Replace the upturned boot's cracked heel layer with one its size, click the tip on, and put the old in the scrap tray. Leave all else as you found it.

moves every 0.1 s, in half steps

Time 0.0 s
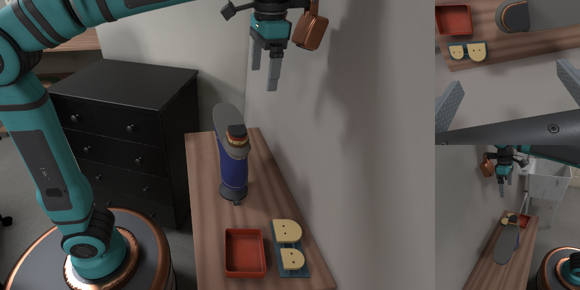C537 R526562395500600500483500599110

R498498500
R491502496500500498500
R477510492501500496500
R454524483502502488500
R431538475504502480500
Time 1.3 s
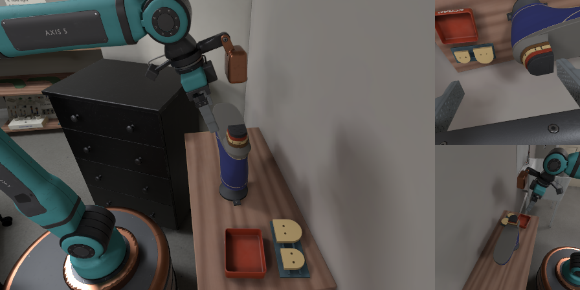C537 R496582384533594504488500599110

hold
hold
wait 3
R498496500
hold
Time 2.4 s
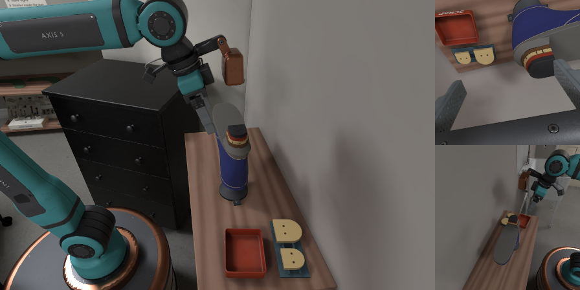C537 R495583384533594504488500599093

R537530539
R553542555502498500500
R561550564
R565552567
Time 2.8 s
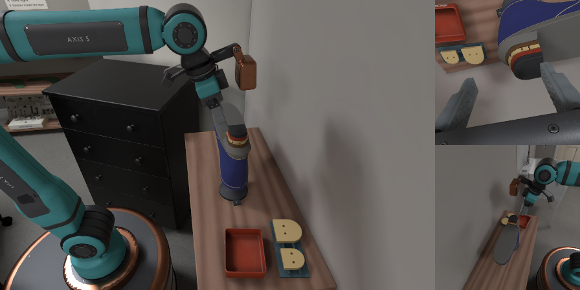C537 R504590393533594504487500599075

R553542557500498498500
R539530542
R520516524
hold
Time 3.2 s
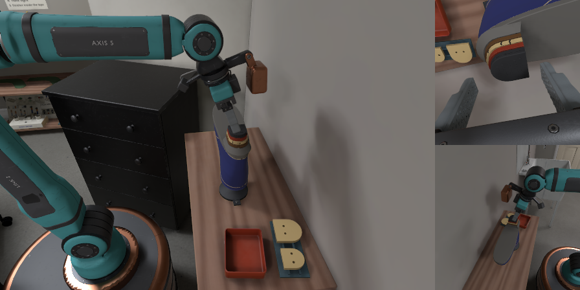C537 R511595400533594504486500599075

R502500502
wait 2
R508512501500500500494
R516528503
R524540504
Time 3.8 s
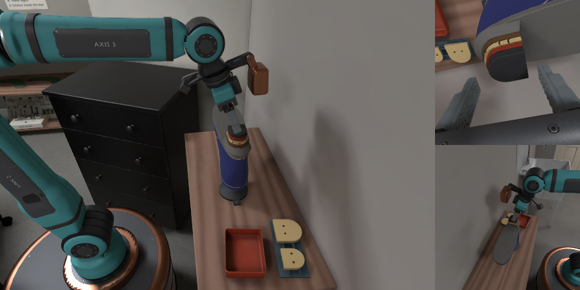C537 R512597400534594505486500599069

R524542504
R516528501
hold
hold
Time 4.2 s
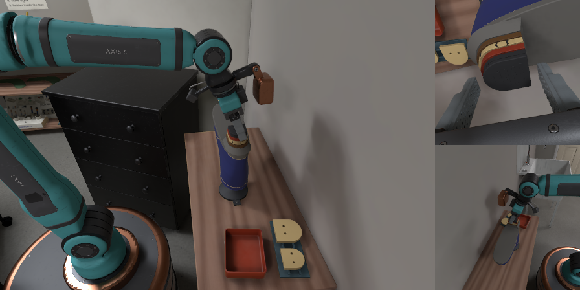C537 R516603400533594504486500599069

R498498500
hold
hold
R498498500500500500460
R498498500500500500460
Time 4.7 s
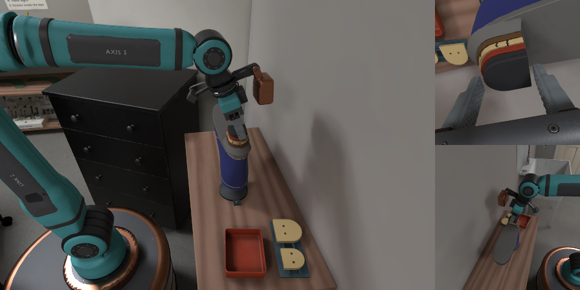C537 R516603400533594504486500599050

R498498500500500500460
R498498500500500500490
R498498500500500500490
R498498500500500500490
R498494500
R498486500
R498478500
R498468500
R498460500
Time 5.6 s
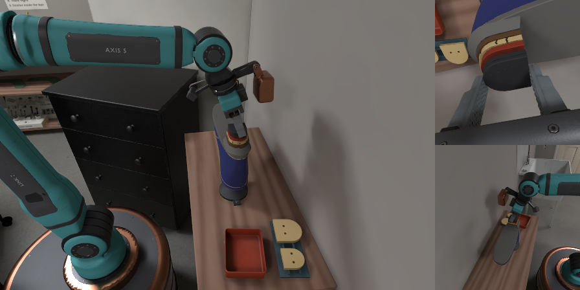C537 R516601400533594504486500599050

R498472500
R498478500
hold
R498492500
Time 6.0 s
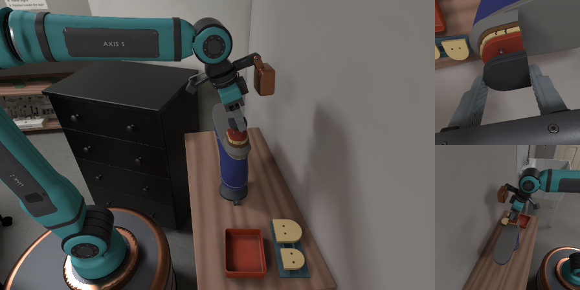C537 R516597400533594504486500599050

hold
hold
hold
R495498517
R491498539
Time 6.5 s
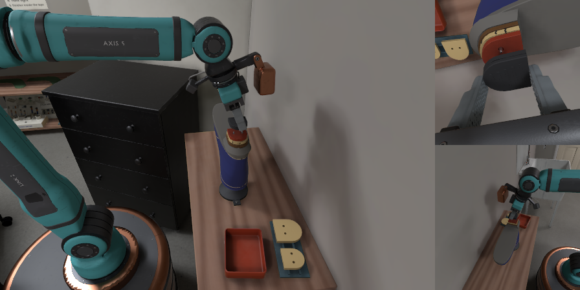C537 R516597401533594504486500599050

R486504575
R483510605
R479518626
R476522638
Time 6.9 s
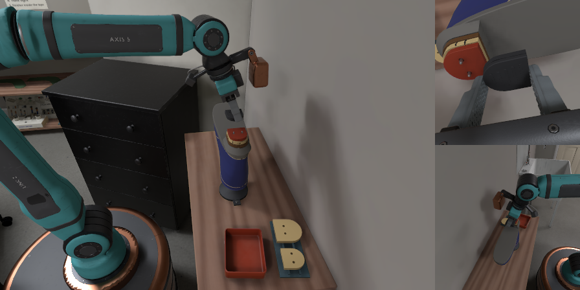C537 R514598416533594504487501599050

R476524642
R476524642
R476528640
R477534636
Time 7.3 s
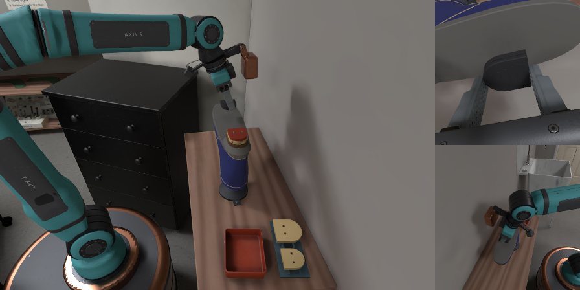C537 R510603439534594504487501599050

R481540614
R486546587
R491544551
R494538523
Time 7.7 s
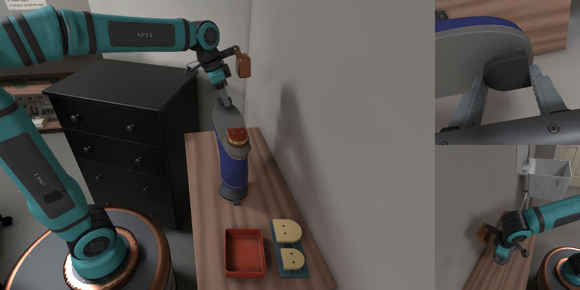C537 R508610456533594504486501599050

R495524505
R498510500
hold
hold
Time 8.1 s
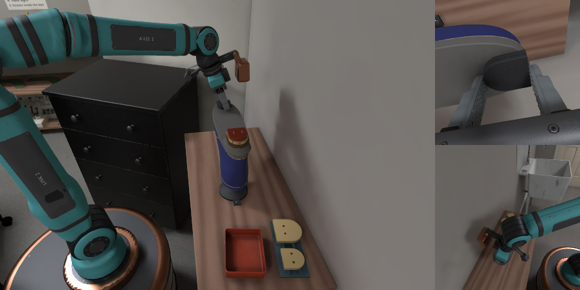C537 R508613457533594504486500599050

R498498498500500500512
hold
hold
hold
R498488500
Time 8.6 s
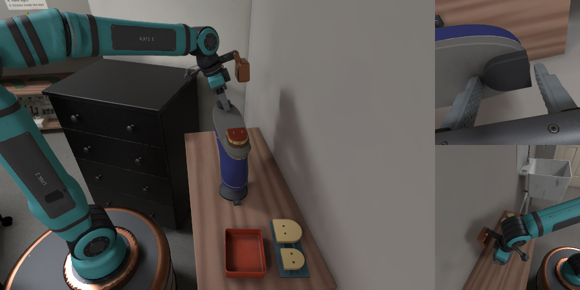C537 R508613457533594504486500599062

R494474497
R495456483
R496442457
R500440425
